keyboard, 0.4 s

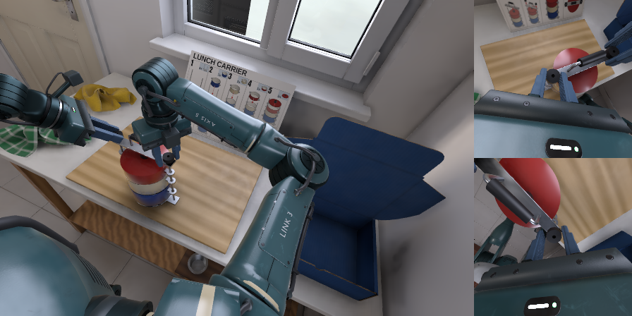R -112 427 361, 0 100 1, 78 0 62, 34. L -254 421 417, 58 71 40, 56 1 -83, 25. Base. Camera 1387, 11 74 66, 99 -14 0

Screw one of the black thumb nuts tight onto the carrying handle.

R> q41 l1 L> x8
